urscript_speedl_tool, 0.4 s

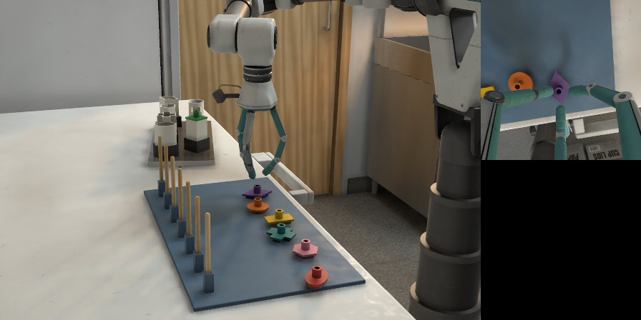R 37 494 1296, 0 100 0, 39 0 92, 27, tips 0 -20 200, 17 10 200, -17 10 199. Base. Camera 1425, 0 34 94, 100 0 0

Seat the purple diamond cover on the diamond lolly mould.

speedl(in_tool([-0.001, 0.000, 0.002, 0.00, 0.00, 0.00]), a=5)
rq_move(215)
set_thumb([0.000, 0.000, 0.000])
set_index([0.000, 0.000, 0.000])
set_middle([0.000, 0.000, 0.000])
set_base([0.000, 0.000, 0.000])
